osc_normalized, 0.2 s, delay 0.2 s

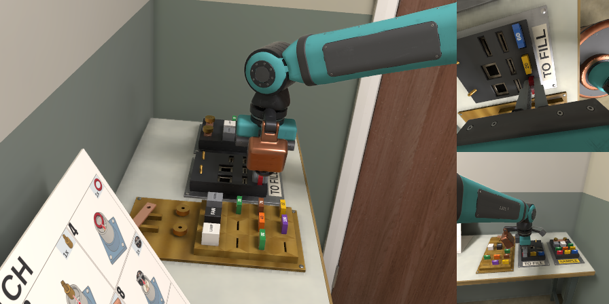R 389 -342 42, 0 0 -100, -95 31 0, 8. Camera 710 424 521, -27 -84 -46, -96 27 7

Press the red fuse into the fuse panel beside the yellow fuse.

[0.003, -0.002, 0.010, 0.000, 0.000, 0.000, 0.67]
